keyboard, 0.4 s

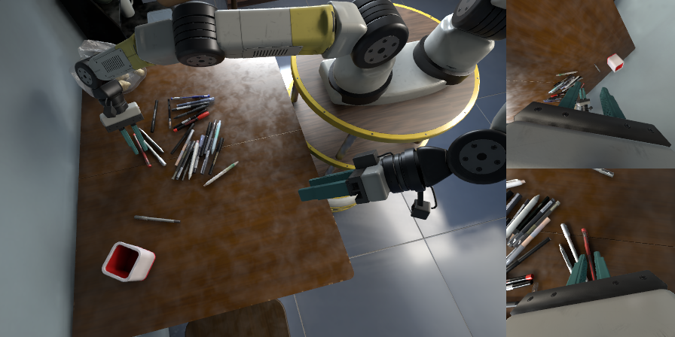R -406 749 400, 14 88 -45, -85 -13 -52, 19. L 103 492 163, -78 63 4, -53 -61 -58, 45. Camera 1518, -3 92 39, 100 3 0

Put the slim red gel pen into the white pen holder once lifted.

R> a12 f1 w20
